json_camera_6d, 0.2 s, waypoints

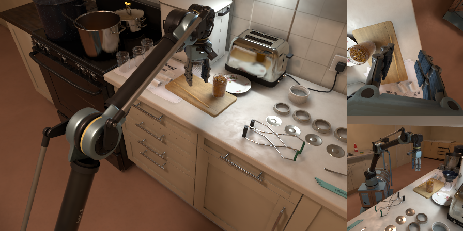R 94 -154 1139, 1 74 68, -94 23 -24, 56. Camera 858, -2 -73 -68
{"arm": {"position": [0.094, -0.154, 1.139], "rotation": [0.332, 0.637, -0.695, -0.943, 0.231, -0.239], "gripper": 0.056}}

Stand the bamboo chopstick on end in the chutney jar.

{"arm": {"position": [0.117, -0.164, 1.206], "rotation": [0.611, 0.533, -0.586, -0.792, 0.422, -0.442], "gripper": 0.056}}
